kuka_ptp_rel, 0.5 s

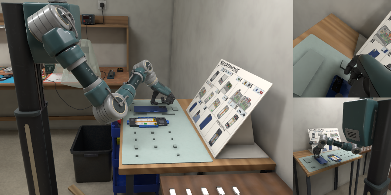R joints 32 7 -60 99 0 -89 64, 490 119 871, 0 7 -100, 100 -2 0, 28, tips 16 17 107, 16 77 108, 6 43 74, -10 40 66, -21 39 59. Torso joints 765. Base. Camera 308 -979 1306, 9 94 -33, 100 -8 2

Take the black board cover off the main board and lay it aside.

PTP_REL {A1 -4.45, A2 15.29, A3 4.42, A4 13.69, A5 5.17, A6 1.49, A7 -2.57}
GRIP(28.7)
SET_torso({t1 1.0})
